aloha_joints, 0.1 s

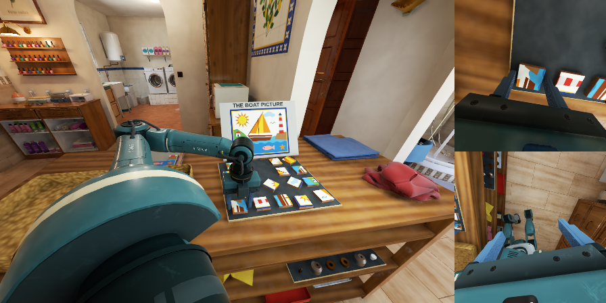R joints 161 36 -124 89 -37 107 -137, 357 -214 398, 0 0 -100, 0 -100 0, 110. L joints 69 90 -75 132 -94 86 106, 307 352 29, 0 0 -100, 89 -45 0, 58. Torso joints 347. Base. Head 57 30. Camera 79 76 440, 47 73 -50, 84 -55 0
[1.208, 1.565, -1.303, 2.304, -1.640, 1.499, 1.847, 0.53, 2.817, 0.636, -2.172, 1.561, -0.653, 1.865, -2.384, 1.00, 0.347, 0.000, 0.000, 0.000, 0.994, 0.523]

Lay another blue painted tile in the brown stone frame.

[1.207, 1.565, -1.302, 2.304, -1.640, 1.499, 1.847, 0.41, 2.817, 0.636, -2.172, 1.561, -0.653, 1.865, -2.384, 1.00, 0.347, 0.000, 0.000, 0.000, 0.994, 0.523]
